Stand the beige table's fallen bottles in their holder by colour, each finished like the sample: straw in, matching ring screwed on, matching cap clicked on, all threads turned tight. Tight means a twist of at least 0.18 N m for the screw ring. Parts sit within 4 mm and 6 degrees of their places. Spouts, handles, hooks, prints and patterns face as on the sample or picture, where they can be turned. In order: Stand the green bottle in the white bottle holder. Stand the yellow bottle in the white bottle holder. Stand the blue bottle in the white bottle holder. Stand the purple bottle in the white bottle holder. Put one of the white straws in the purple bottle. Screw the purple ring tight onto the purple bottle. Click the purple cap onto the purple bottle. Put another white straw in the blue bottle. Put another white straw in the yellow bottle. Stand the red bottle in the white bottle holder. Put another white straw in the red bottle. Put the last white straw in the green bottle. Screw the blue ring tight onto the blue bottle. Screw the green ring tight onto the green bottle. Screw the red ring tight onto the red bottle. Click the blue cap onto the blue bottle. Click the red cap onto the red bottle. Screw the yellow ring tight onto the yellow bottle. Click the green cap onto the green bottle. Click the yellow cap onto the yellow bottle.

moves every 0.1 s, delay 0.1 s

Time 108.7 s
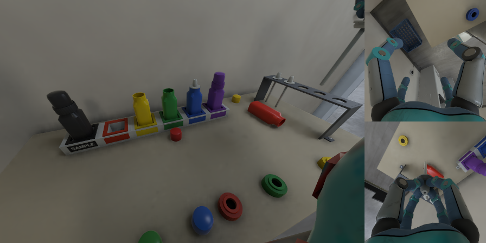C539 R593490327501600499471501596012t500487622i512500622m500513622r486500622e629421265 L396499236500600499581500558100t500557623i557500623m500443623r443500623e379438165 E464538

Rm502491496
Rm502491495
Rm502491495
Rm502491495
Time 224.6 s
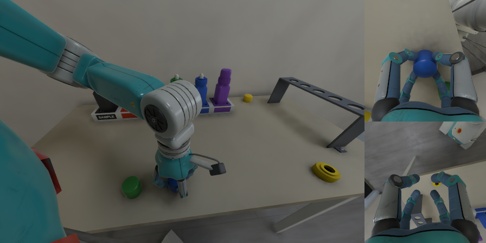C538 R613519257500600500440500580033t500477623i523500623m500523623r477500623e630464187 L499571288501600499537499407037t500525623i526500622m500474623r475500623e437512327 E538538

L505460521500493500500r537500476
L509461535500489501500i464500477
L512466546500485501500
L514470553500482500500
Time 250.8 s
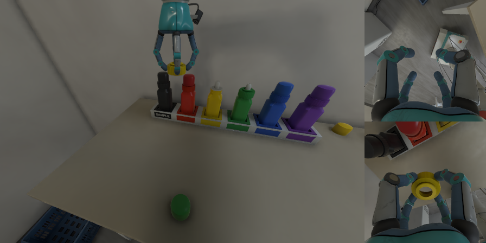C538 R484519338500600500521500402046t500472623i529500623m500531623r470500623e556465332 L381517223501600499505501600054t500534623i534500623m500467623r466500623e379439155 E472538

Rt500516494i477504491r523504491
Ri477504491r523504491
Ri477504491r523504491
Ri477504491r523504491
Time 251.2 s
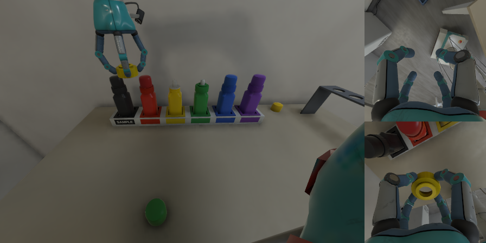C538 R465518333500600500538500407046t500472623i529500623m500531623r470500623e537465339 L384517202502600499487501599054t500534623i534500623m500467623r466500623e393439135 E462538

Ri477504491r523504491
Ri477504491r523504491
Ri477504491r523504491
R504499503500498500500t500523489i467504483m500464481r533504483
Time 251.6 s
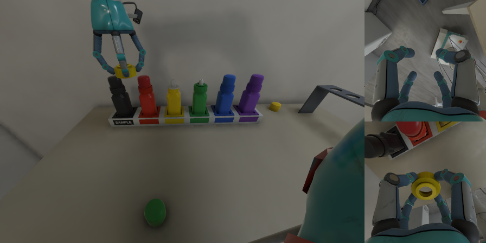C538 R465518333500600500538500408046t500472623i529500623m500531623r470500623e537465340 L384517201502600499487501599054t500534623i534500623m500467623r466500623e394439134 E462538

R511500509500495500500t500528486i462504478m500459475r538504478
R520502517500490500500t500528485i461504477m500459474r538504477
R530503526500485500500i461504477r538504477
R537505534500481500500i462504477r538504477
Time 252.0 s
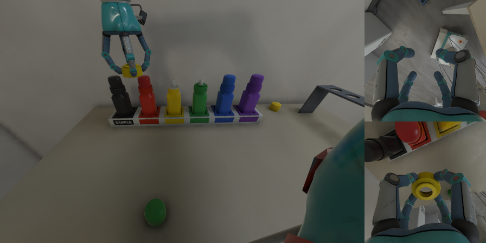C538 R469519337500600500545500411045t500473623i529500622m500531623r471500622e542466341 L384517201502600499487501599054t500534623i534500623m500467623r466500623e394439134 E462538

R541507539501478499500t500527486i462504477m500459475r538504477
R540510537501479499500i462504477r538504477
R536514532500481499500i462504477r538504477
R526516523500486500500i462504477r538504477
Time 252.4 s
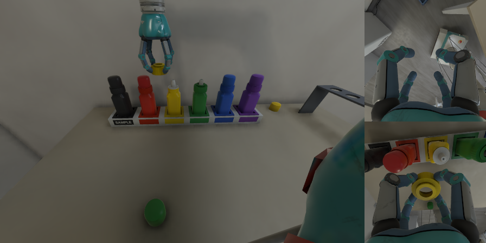C538 R485523353500600500570500428045t500473623i529500622m500531623r471500622e557467343 L384517201502600499487501599054t500534623i534500623m500467623r466500623e394439134 E462538

R515515513501492500500i462504477r538504477
R506511505i462504477r538504477
R502504501500499500500i462504477r538504477
Ri462504477r538504477
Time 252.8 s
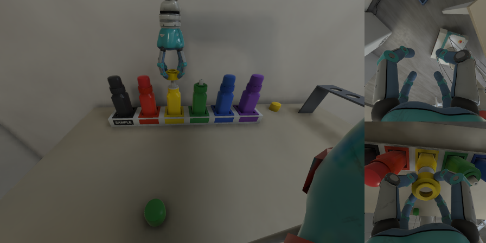C538 R493530360500600500579500439045t500473623i529500622m500531623r471500622e563469343 L384517201502600499487501599054t500534623i534500623m500467623r466500623e394439134 E462538

Ri462504477r538504477
Ri462504477r538504477
Ri462504477r538504477
R500499500i462504477r538504477
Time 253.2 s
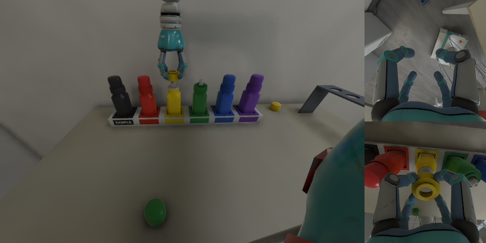C538 R493530360500600500579500439045t500473623i529500622m500531623r471500622e564469343 L384517201502600499487501599054t500534623i534500623m500467623r466500623e394439134 E462538

Rt500526486i462504477r538504477
Ri462504477r538504477
R501501500i462504477r538504477
R501506500i462504477r538504477
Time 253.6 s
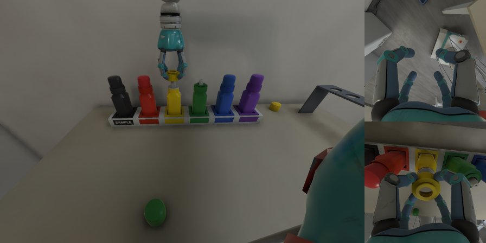C538 R493530360500600500579500439045t500473623i529500622m500531623r471500622e563469343 L384517201502600499487501599054t500534623i534500623m500467623r466500623e394439134 E462538

R501510501499500501500i462504477r538504477
R500512500i462504477r538504477
R500511500i462504477r538504477e498503500
R500509499i462504477r538504477
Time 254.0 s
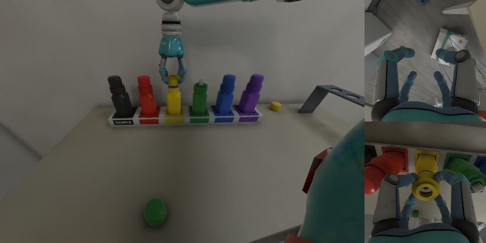C538 R493535360499600499579500439045t500473623i529500622m500531623r471500622e563472343 L384517201502600499487501599054t500534623i534500623m500467623r466500623e394439134 E462538

R500507499i462504477r538504477
R501507499t500526487i462505477r538504477
R501505500i462505477r538505477
Ri462505478r538505477
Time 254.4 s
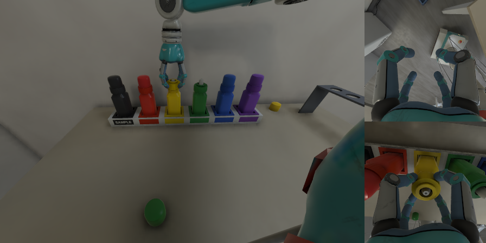C538 R493538360499600499579501439045t500473623i529500622m500531623r471500622e563473343 L384517201502600499487501599054t500534623i534500623m500467623r466500623e394439134 E462538

Ri462505478r538505477
Ri462505478r538505477
Ri462505478r538505477
R501499499i462505478r538505477
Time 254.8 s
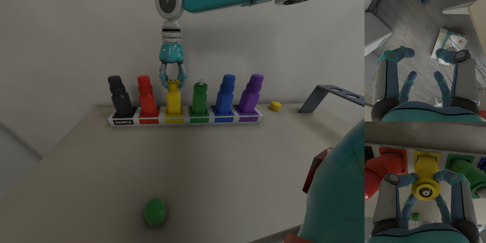C538 R493538361499600500579501439045t500473623i529500622m500531623r471500622e563473343 L384517201501600499487501599054t500534623i534500623m500467623r466500623e394439134 E462538

R501495499i462505478r538505477
R501493500i462505478r538505477
R500494501i462505478r538505477
Ri462505478r538505477
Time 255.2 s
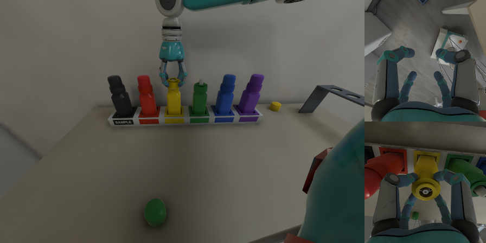C538 R493537360499600499579500439045t500473623i529500622m500531623r471500622e563472343 L384517201502600499487501599054t500534623i534500623m500467623r466500623e394439134 E462538

R500500500i462505478r538505477
R501503500i462505478r538505477
R501505499i462505478r538505477
R501505499i462505478r538505477
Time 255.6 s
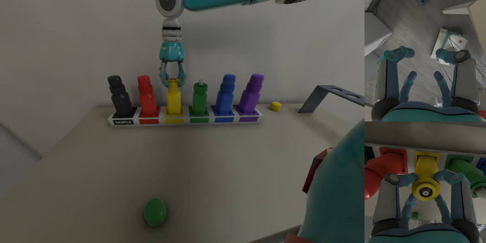C538 R493537361499600499579501439045t500473623i529500622m500531622r471500622e563472343 L384517201502600499487501599054t500534623i534500623m500467623r466500623e394439134 E462538

Ri462505477r538505477
Ri462505477r538505477
Ri462505477r538505477
Ri462505478r538505478
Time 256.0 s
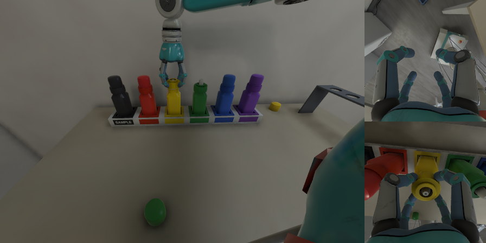C538 R493538361499600499579500439045t500473623i529500622m500531622r471500622e563473343 L384517201501600499487501599054t500534623i534500623m500467623r466500623e394439134 E462538

R501502500i462505477r538505477
R501498500i462505477r538505477
R501496499t500525487i462505477r538505477
R501495499i462505477r538505477
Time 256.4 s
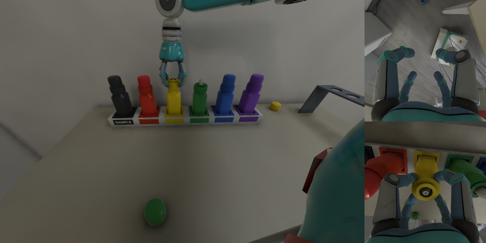C538 R493537361499600499579500439045t500473623i529500622m500531622r471500622e563472343 L384517201502600499487501599054t500534623i534500623m500467623r466500623e394439134 E462538

R500497499i462505477r538505477
R500500499i462505477r538505477
R500503499i462505477r538505477
R501505499i462505477r538505477
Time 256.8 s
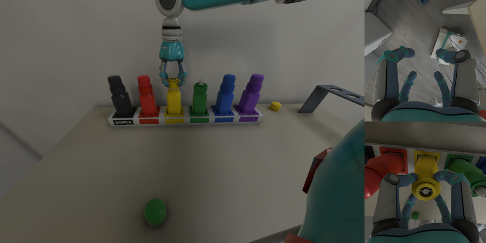C538 R493537361499600499579500439045t500473623i529500622m500531622r471500622e563472343 L384517201502600499487501599054t500534623i534500623m500467623r466500623e394439134 E462538

R501504499i462505477r538505477
Ri462506477r538505477
R500499500i462506477r538506477
Ri462506477r538506477
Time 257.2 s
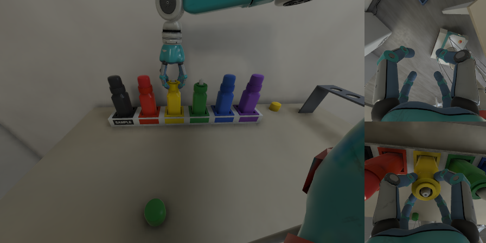C538 R493539360499600499579500439045t500473623i529500622m500531622r471500622e563473343 L384517201502600499487501599054t500534623i534500623m500467623r466500623e394439134 E462538

Ri462506477r538506477
R501500499t500529483i457505471m500453465r542505471
R501503499t500530482i456505469m500452463r543505469
R500503500500512500500i456505469m500453464r543505469
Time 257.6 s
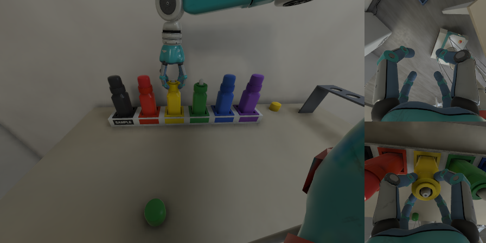C538 R493539360499600499579500439045t500473623i529500622m500531622r471500622e563473343 L384517201502600499487501599054t500534623i534500623m500467623r466500623e394439134 E462538

R500501500500533500500i456505469m500454467r543505469
R500499500499547500500i456505469r543505469
R501499499499552501500i456505469r543505469e500501500
R500499499499553501500t500530483i456505469r543505469
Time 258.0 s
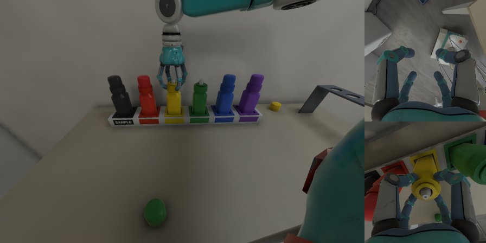C538 R493540361499600500529500404044t500473622i529500622m500531622r471500622e563475343 L384517201502600499487501599054t500534623i534500623m500467623r466500623e394439134 E462538

R500499499499553501500i456505469r543505469
R500499499498553501500i456505469r543505469
R500499499498553501500i456505469r543505469
R499499499499553501500i456505469r543505469e499500500
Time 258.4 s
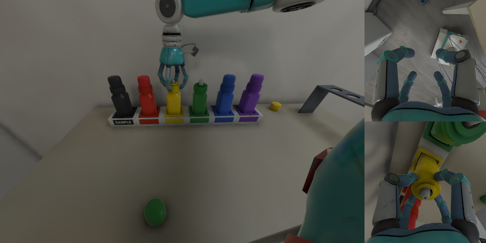C538 R493540361500600499462499408044t500473622i529500622m500531622r471500622e563476343 L384517201502600499487501599054t500534623i534500623m500467623r466500623e394439134 E462538

R499499499499553501500i456505469r543505469
R499499499499553502500i456505469r543505469
R499500499499554502500i456505469r543505469
R499500499499553502500i456505469r543505469
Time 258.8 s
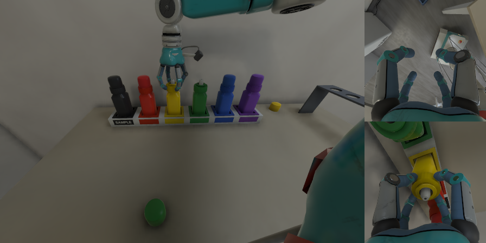C538 R493541360500600499404500473044t500473622i529500622m500531622r471500622e563477342 L384517201501600499487501599054t500534623i534500623m500467623r466500623e393439134 E462538

R499499499499553502500i456505469r543505469
R499499500499553501500i456505469r543505469e502502499
R499500500500553501500i456505469r543505469
R500500500500553502500i456505469r543505469
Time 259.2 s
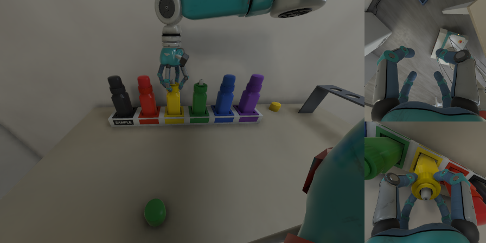C538 R493541360500600499409501540044t500473622i529500622m500531622r471500622e563478342 L384517201501600499487501599054t500534623i534500623m500467623r466500623e394439134 E462538

R500499500500553502500i456505469r543505469
R500499500499553502500i456505469r543505470e501502500
R500500500500553501500i456505469r543505470
R500499500500553501500i456505469r543506470
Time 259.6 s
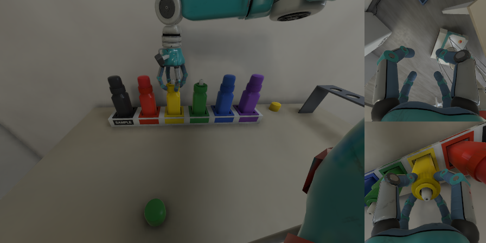C538 R493541360500600498465501594044t500473622i529500622m500531622r471500622e563480342 L384517201502600499487501599054t500534623i534500623m500467623r466500623e394439134 E462538

R501500500500554501500i456505469r543506470
R501500501500554501500i456506469r543506470
R501500500500553501500i456506469r543506470
R501500500500553501500i456506469r543506470e502504499
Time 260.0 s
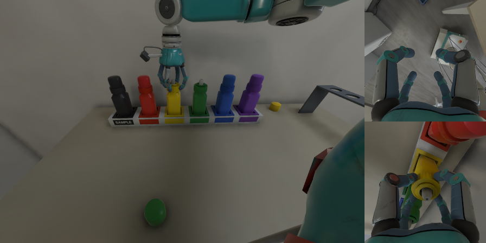C538 R493541360499600499543501590044t500473622i529500622m500531622r471500622e563482342 L384517201502600499487501599054t500534623i534500623m500467623r466500623e394439134 E462538

R501500500500553500500i456506469r543506470
R501500500499553500500t500529484i456506469r543506470
R501500500499553501500i456506469r543506470e500504499
R501500500500542500500t500516494i474502489m500472488r526502489
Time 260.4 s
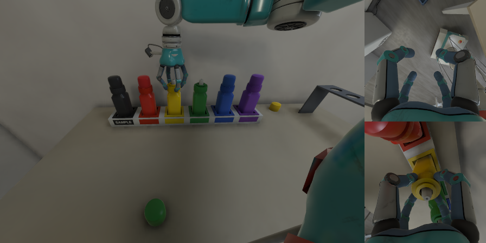C538 R493541360499600499594501533044t500473622i529500622m500531622r471500622e563484341 L384517201502600499487501599054t500534623i534500623m500467623r466500623e394439134 E462538

R501500499500522500500t500501500i499500500m500499500r501500500
R500500499500496500500t500499500i501500500m500501500r499500500
R501500499501469500500t500498500i502500500m500502500r498500500
R501500499501453499500t500497500i503500500m500503500r497500500
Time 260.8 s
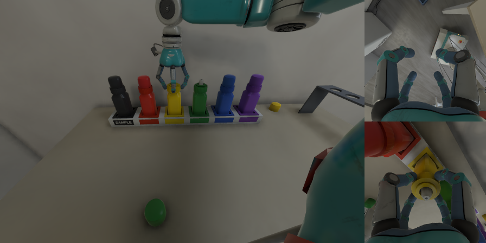C538 R493541360499600499597501525050t500471623i531500623m500534623r468500623e563485341 L384517201502600499487501599054t500534623i534500623m500467623r466500623e394439134 E462538

R500499500501448499500t500495500i504500500m500504500r496500500
R500498500501448500500t500494500r496500500
R500498499501449500500t500496500m500501500r498500500
R500498499501449500500m500499500e500492502
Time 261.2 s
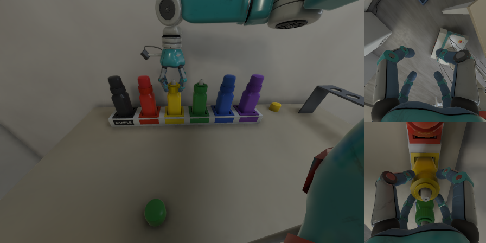C538 R493542360499600499560501580058t500465623i535500623m500537623r465500623e563483341 L384517201502600499487501599054t500534623i534500623m500467623r466500623e394439134 E462538

R500498500501448500500
R501498500501448499500
R501499500501449499500
R500498500501449500500
